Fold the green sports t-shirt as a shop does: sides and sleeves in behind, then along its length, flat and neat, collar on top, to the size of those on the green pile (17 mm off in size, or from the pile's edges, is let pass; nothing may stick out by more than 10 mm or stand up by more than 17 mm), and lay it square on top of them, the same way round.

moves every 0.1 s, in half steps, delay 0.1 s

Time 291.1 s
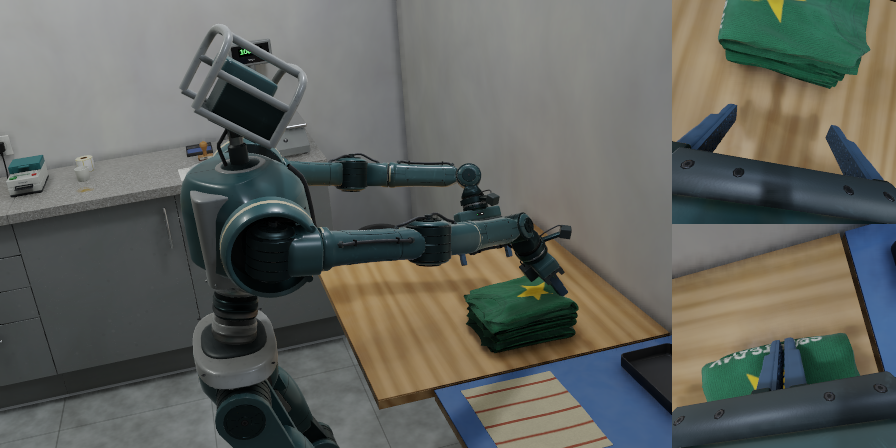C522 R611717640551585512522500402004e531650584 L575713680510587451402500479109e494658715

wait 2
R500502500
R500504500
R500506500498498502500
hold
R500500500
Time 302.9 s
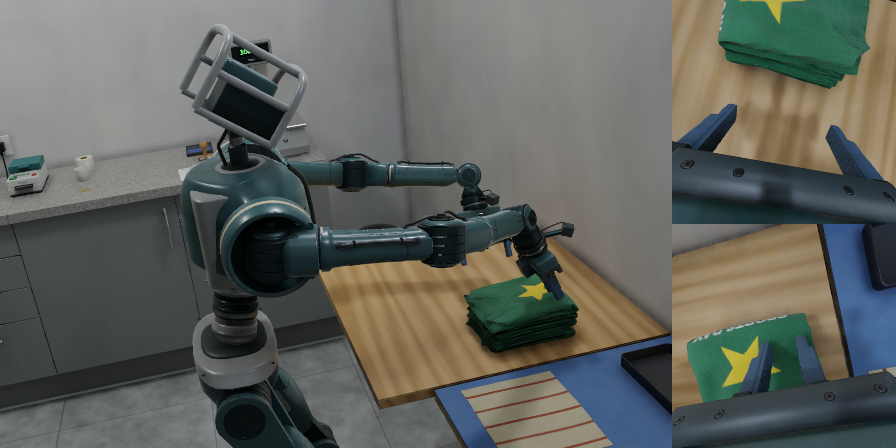C522 R604709629540591509522500403030e535642568 L575712680510587451402500479109e494658715

R490472501
R484472501500500498509
R482470503
R478472503500500498512
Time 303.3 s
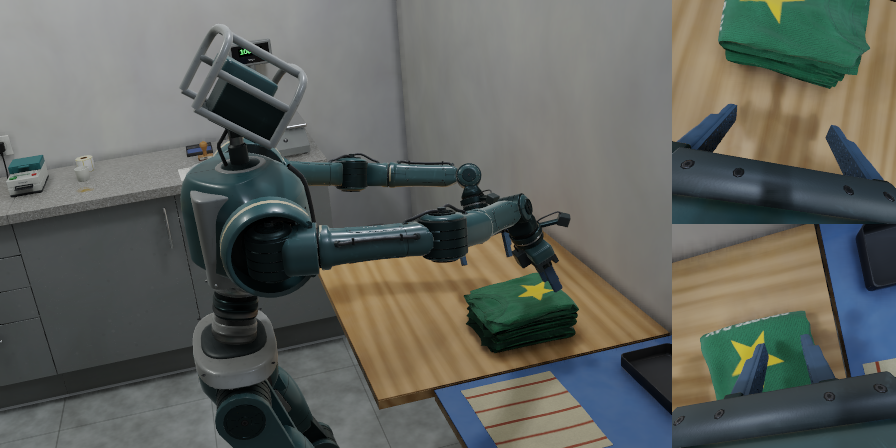C522 R601704630540591509522500403046e536638565 L575713680510587451402499479109e494658715

R476470503502500498500
R476470503502500498515
R474470505500500496500
R472472503500500496515
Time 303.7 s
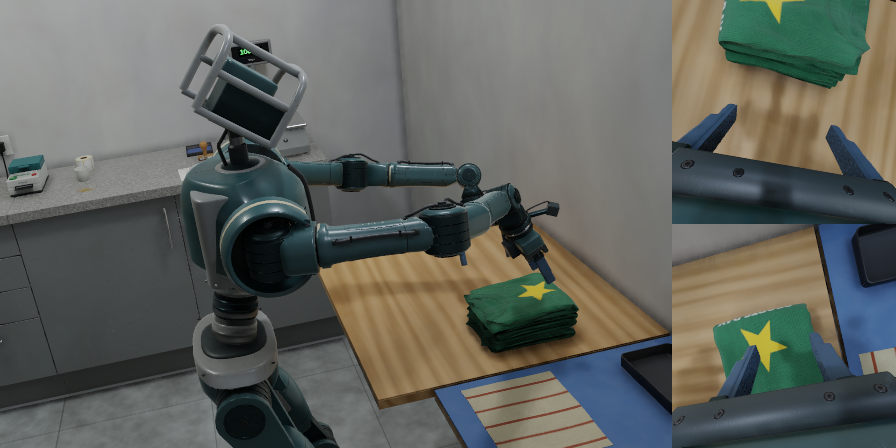C522 R596697630542590510522501403066e536634561 L575713680510587451402499479109e494658715

R470472504
R472472503502500498514
R474476505502500496500
R474478505500500496512
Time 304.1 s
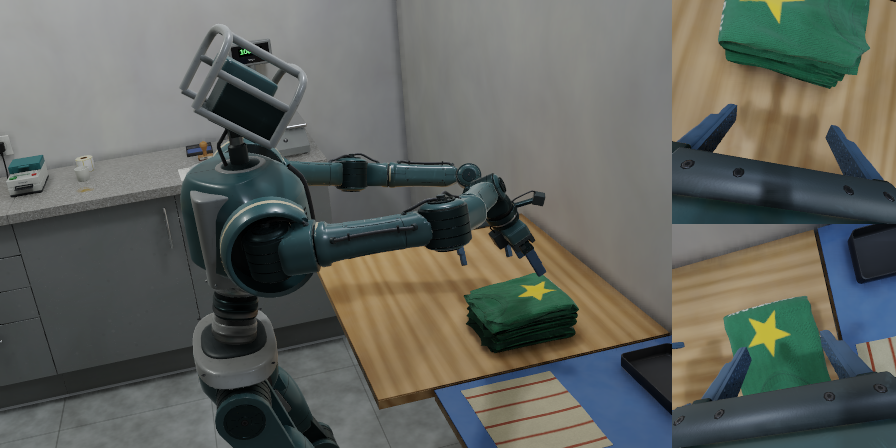C522 R590691631544589511522500403090e536629558 L575713680510587451402499479109e494658715

R476480503500500498500
R478480503502500498507
R482484503
R484488503
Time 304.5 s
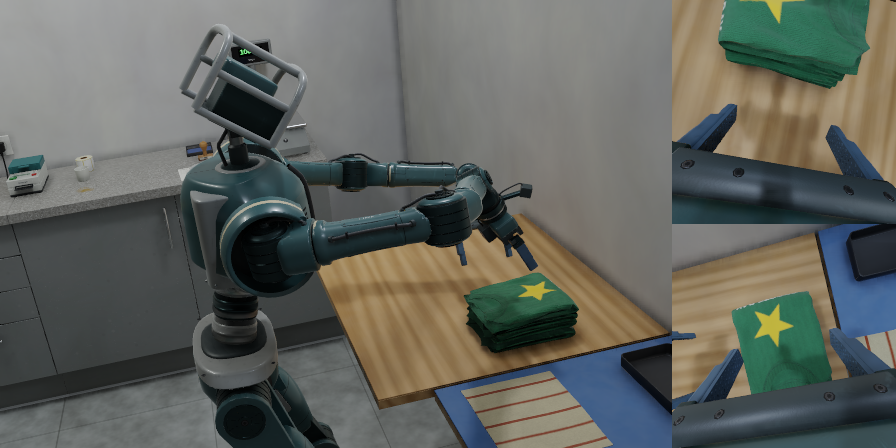C522 R585687632547588511522501403108e536626556 L575713680510587451402499479109e494658715

R488492503
R494496502
R498498500
hold
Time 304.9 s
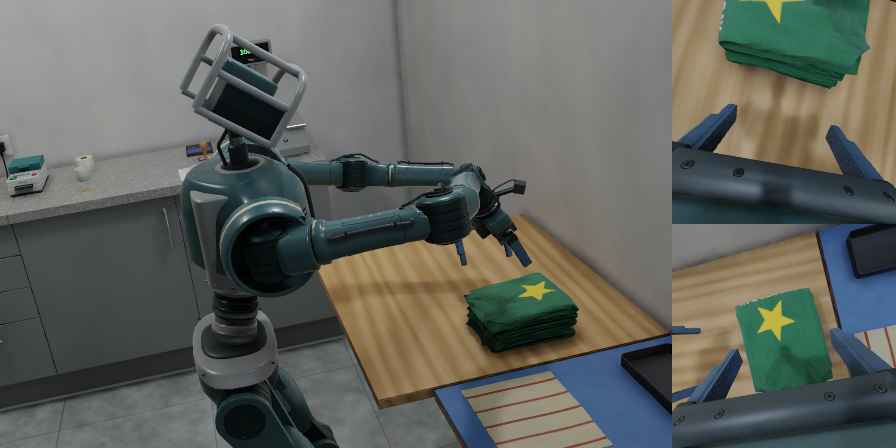C522 R582685632547588511522501403108e535625555 L575713680510587451402500479109e494658715

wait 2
R500502500500502500500
R500502498502502500500
R502504496504504502500
R502504492504506504500
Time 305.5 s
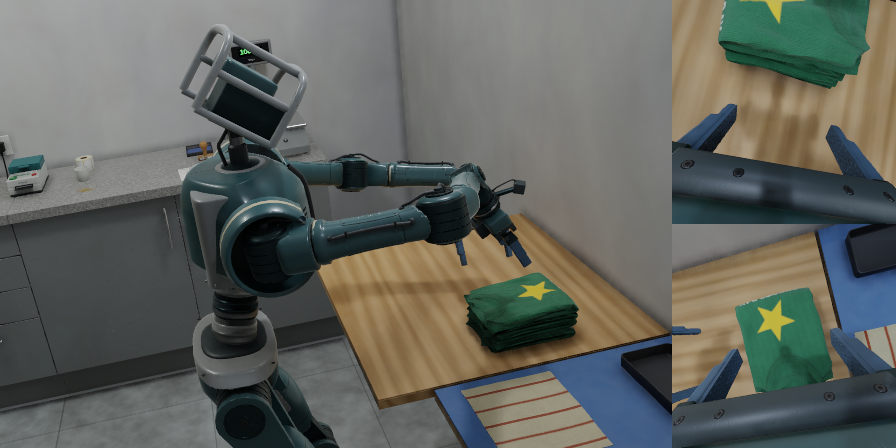C522 R582685632547588511521501402108e535625555 L575713680510587451402500479109e494658715

R503504490506508506500
R503506488508510506500
R503508486510512507500
R503510484511512509500
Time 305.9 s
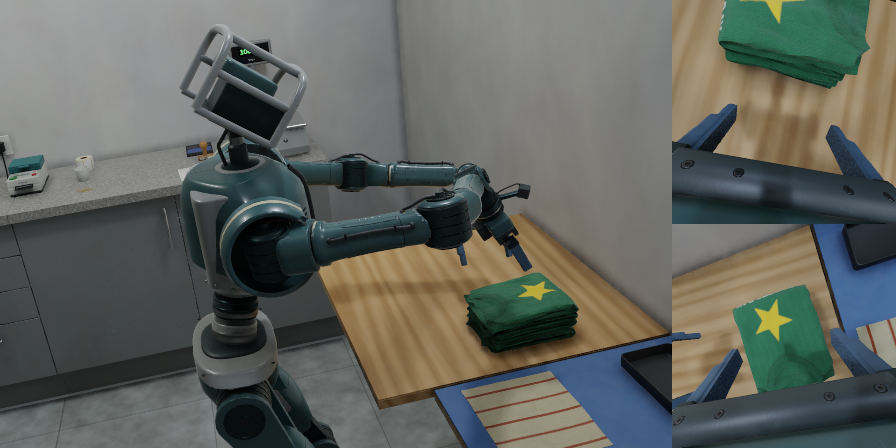C522 R583686630544589513515506401108e535626553 L575713680510587451402500479109e494658715

R505510482511514511500
R505510482513516511500
R505510480515518511500
R505512478515520513500e497508476
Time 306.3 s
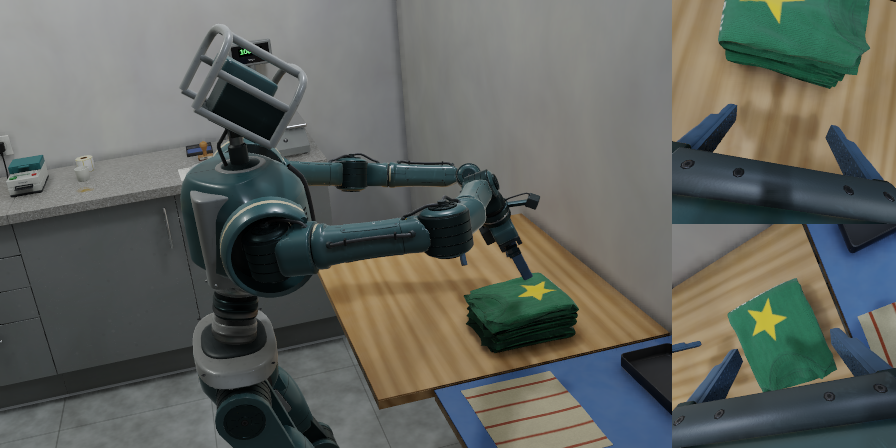C522 R584688626539591516504516401108e535629548 L575713680510587451402500479109e494658715

R507514476513520515500e497506480
R507514476513520515500
R507512476515522515500
R507514474515524517500
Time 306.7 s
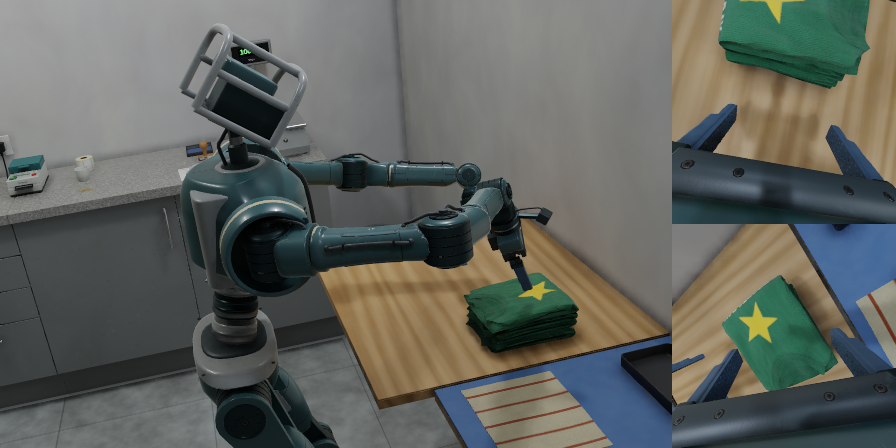C522 R585691621532593521487526404108e535631543 L575712680510587451402500479109e494658715

R506514472513526517500
R506514472513526519500
R506516472513526519500
R507516474513526519500
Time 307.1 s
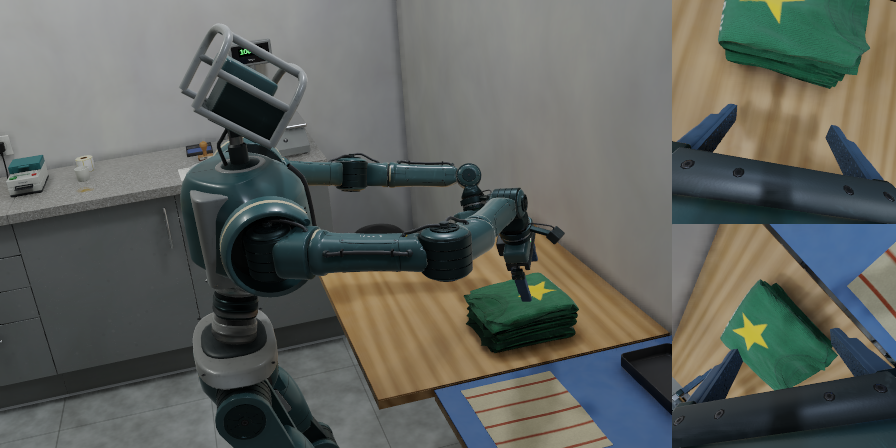C522 R586694615523594525465533412108e534635538 L575713680510587451402500479109e494658715

R506514472513526519500
R506514472511526521500
R506514472511526521500
R506514472511526521500
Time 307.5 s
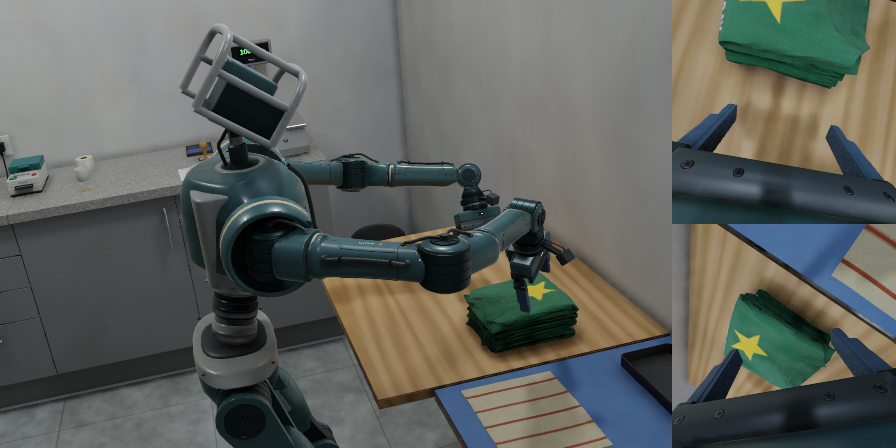C522 R588697609514594531443533425108e532638535 L575713680510587451402500479109e494658715

R506514472509526522500
R507514474507526520500
R507512476507524520500
R507512476507524520500
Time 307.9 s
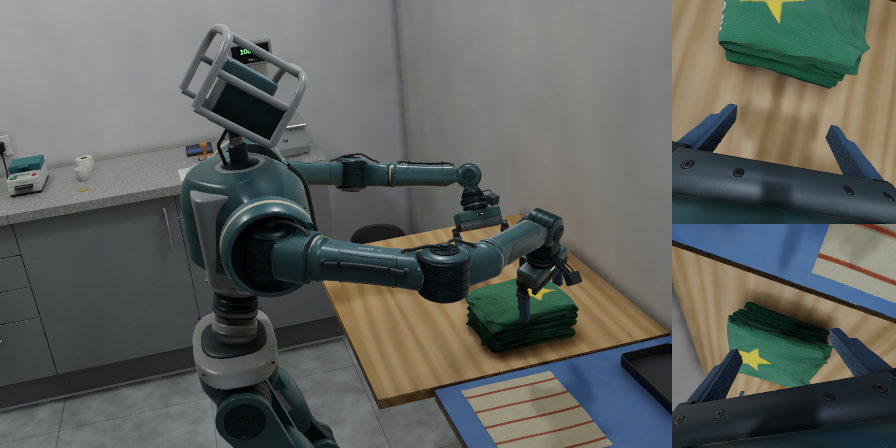C522 R589700603506593536425528440108e532641533 L575713680510587451402500479109e494658715

R505512476507522520500
R505510478505522520500
R505510480505520518500
R505510482505520516500
